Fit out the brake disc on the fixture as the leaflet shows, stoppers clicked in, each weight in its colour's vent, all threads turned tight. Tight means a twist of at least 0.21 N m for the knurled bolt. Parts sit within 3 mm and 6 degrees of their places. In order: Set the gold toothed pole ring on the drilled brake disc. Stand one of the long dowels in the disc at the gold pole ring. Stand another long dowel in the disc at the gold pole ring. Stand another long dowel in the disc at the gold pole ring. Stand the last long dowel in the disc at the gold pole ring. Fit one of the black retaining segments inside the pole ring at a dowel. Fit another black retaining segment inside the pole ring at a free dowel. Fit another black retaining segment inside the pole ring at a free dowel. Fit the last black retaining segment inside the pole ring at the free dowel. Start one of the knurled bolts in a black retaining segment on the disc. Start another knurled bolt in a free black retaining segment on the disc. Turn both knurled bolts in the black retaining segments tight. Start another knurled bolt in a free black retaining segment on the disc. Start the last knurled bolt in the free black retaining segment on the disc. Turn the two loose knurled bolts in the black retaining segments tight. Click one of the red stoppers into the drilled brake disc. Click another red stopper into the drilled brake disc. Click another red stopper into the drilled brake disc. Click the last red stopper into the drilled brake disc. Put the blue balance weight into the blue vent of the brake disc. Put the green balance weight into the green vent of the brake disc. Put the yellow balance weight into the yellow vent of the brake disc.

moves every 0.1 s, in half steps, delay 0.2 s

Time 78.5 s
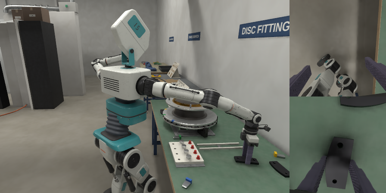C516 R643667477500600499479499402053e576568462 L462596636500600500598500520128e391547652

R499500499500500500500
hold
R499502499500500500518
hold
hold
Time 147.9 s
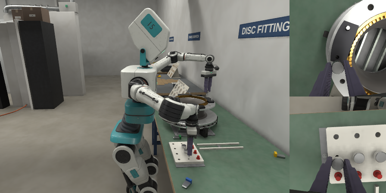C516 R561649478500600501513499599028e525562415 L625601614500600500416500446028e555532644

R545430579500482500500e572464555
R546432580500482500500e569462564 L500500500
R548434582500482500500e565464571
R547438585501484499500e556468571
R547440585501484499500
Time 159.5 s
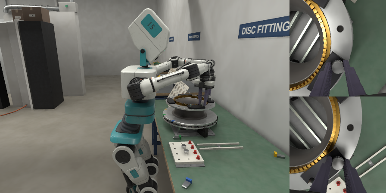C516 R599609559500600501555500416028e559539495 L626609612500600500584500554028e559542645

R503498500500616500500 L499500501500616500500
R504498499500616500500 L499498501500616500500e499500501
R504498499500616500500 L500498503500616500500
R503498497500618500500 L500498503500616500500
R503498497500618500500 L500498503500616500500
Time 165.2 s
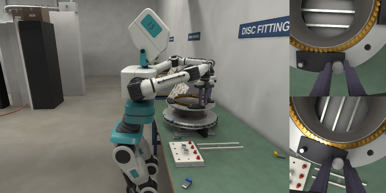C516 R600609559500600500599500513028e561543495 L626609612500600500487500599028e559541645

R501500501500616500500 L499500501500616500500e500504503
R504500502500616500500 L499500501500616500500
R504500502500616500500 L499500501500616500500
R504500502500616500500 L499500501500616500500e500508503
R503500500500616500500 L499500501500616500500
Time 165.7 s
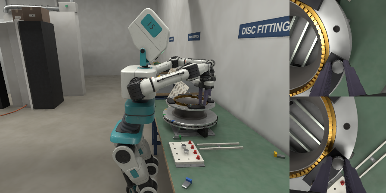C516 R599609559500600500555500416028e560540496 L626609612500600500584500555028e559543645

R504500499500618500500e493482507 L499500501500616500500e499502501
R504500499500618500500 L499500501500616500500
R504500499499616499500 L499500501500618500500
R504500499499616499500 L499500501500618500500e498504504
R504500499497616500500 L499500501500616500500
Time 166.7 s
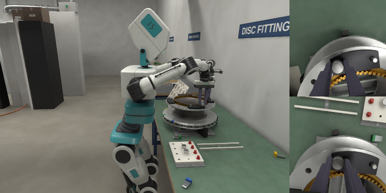C516 R600609560500600501400500507028e556532499 L626609612500600500492500400028e560546646

hold
R503500497500500500511 L499500501500498500511
hold
hold
hold
hold
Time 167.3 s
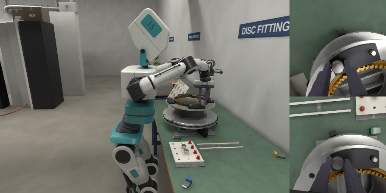C516 R600609560500600501402500517028e556531499 L626609612500600500483500402039e559546646

R499500499
R497500500500492500500 L500500500500492500500
R500500500500450500500 L500500500500450500500
R500500500500406500500 L501500499500406500500
R500500500500386500500 L501500499500388500500e499492499
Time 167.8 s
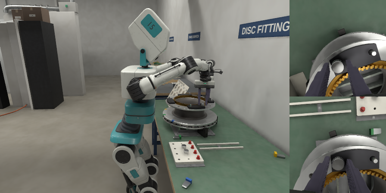C516 R600609559500600501401500515039e556531499 L626609612500600500485500401039e559546646

R500500500500384500500 L500500500500384500500
R499500501500384500500 L500500500500384500500
R499500501500384500500 L500502500500384500500e499492499
R500502500500384500500 L500500500500384500500
R501500499501384499500 L500498500500384500500
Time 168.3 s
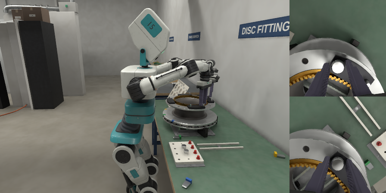C516 R600609559499600500436500423039e558536497 L626609612500600500577500436039e559545646

R500500500501384499500 L500500500500384500500e500492497
R500500500500384500500 L500502500500384500500
R500500500500384500500 L500500500500384500500e497488497
R500500503500384500500 L500500500500384500500
R500500500500384500500 L500498500500384500500
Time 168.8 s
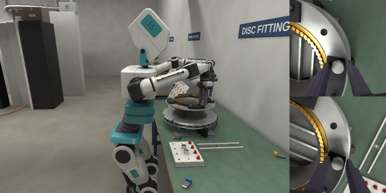C516 R600609559500600500552501414039e560540496 L626609612500600500586500552039e559542645

R500500500500384500500 L500500500499384501500e500494497
R500500500500384500500 L500500500499384501500
R500500500500384500500 L500500500500384500500e497488497
R500502500500384500500 L500500500500384500500
R500502500500384500500 L500500500500384500500
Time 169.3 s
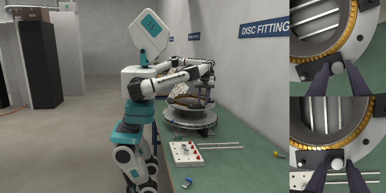C516 R600609559500600500600500499039e561543495 L626609612500600500502500600039e559541645

R500500500500384500500 L500500500500384500500e497488497
R500498500500384500500 L500500500500384500500
R499500499500384500500 L500498500500384500500
R500502500500392500475 L500500500500392500475e499488496
R500500500500434500500 L500500500500434500500
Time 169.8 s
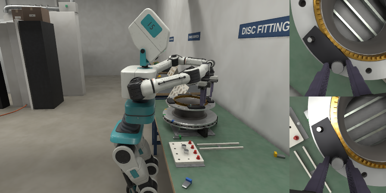C516 R600609559500600500545500590039e561546495 L626609612500600500411500545039e558538644

R500500500500478500500 L500500500500478500500
hold
R500500500
hold
R500500500499508501500 L500500500500508500500
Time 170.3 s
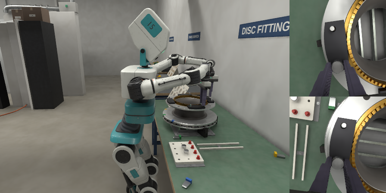C516 R600609559500600501494499600028e562547494 L626609612500600500400500494028e558536643

R500500500499550501500 L500500500500550500500
R500500500500594500500 L500500500500594500500
R500500500500612500500e497486503 L500500500500614500500e498508504
R500500500500616500500 L499500499500616500500
R500500500499616501500 L497500500500616500500
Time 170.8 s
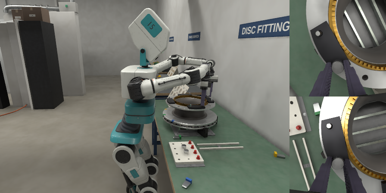C516 R600609559500600501541500591028e561546495 L626609612500600500409500542028e558538644

R500500500499616501500 L497500500500616500500e501506504
R501500501500616500500 L497500500500616500500
R501500501500616500500 L497500500500616500500
R501500501500618500500 L497500500500616500500e501506501
R501500501500618500500 L499500501501616501500
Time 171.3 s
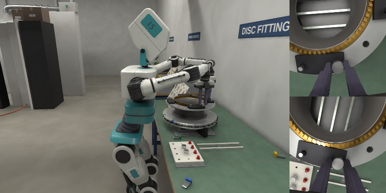C516 R600609559500600501600500491028e561542495 L626609612501600500509500600028e559541645

R503500500499616501500 L499500501501618501500
R503500500499616501500 L499500501500618500500e500504503
R503500500500616500500 L497500503500616500500
R503500500499616499500 L499500501501616501500
R503500500499616499500 L499500501500616500500e501506501
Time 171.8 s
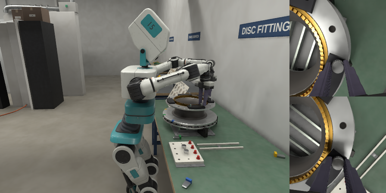C516 R600609559499600500535501406028e560540496 L626609611500600499594500534028e559543646

R503500500499616499500 L500500503500616500500
R503500500499618499500e491480508 L500500503500616500500
R503500500499618499500 L500500503500616500500
R504500499497616500500 L500500503500616500500e499502501
R503500497497616500500 L500500503500616500500
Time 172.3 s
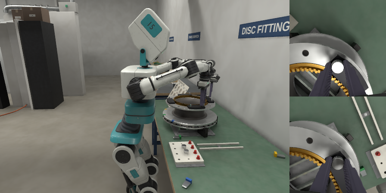C516 R600609560500600501430500428028e558535497 L626609612500600500571500430028e560546646

R503500497497616500500 L500500503500616500500
R503500497499608501500 L501500501500608500500e500502500
R501500499499566501500 L501500501500566500500
R501500499499522501500
hold
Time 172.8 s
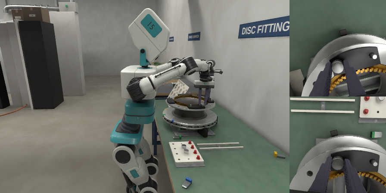C516 R600609560500600501401500515028e556532499 L626609612499600500484500401028e560546646

L501500501499500499500
hold
hold
R501500499500500500511 L500500500500500500511
hold
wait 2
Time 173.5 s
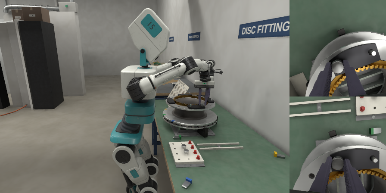C516 R600609560500600501401500517028e556532499 L626609612500600500482500402028e560546646

hold
hold
hold
L500500500
R500500500499492501500 L500500500500492500500
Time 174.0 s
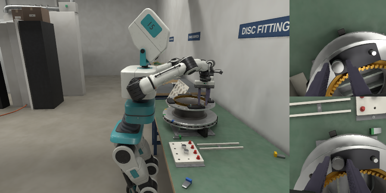C516 R600609559500600501401500517039e556532499 L626609612500600500483500402039e559546646

R500500500500450500500 L500500500500450500500
R499500501500406500500 L500500500500406500500
R499500499500390500500 L500500500500388500500e499490499
R500500500500386500500 L500500500500386500500
R500500500500384500500 L500500500500386500500
